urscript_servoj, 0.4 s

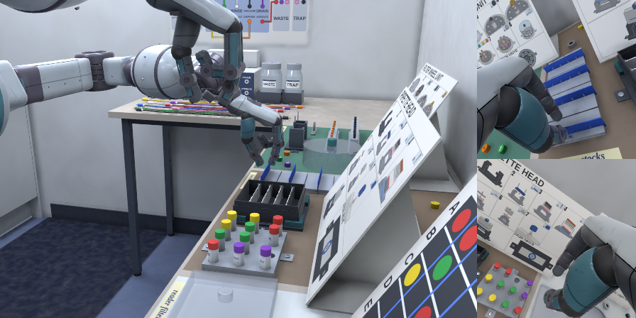R joints 148 21 -80 104 77 -98 82, 688 102 294, 0 0 -100, 100 0 0, 12, tips 22 35 153, 23 81 155, 8 54 93. L joints -29 91 69 117 61 -60 49, 692 531 59, 12 2 -99, -96 -24 -12, 1, tips 21 -43 153, 24 -73 155, 9 -54 93. Torso joints 280. Camera 906 -564 407, -24 92 -30, 97 25 0
servoj([2.5860, 0.3616, -1.3973, 1.8195, 1.3521, -1.7052, 1.4226]) # right
rq_move(229) # right
set_thumb([0.022, 0.035, 0.153]) # right
set_index([0.023, 0.081, 0.155]) # right
set_middle([0.008, 0.054, 0.093]) # right
servoj([-0.5096, 1.5819, 1.1995, 2.0347, 1.0582, -1.0537, 0.8539]) # left
rq_move(254) # left
set_thumb([0.021, -0.043, 0.153]) # left
set_index([0.024, -0.073, 0.155]) # left
set_middle([0.009, -0.054, 0.093]) # left
set_torso([0.280])

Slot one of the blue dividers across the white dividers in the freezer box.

set_middle([0.008, 0.055, 0.093]) # right
servoj([-0.5146, 1.5821, 1.1919, 2.0380, 1.0441, -1.0469, 0.8652]) # left
rq_move(252) # left
set_middle([0.009, -0.054, 0.092]) # left
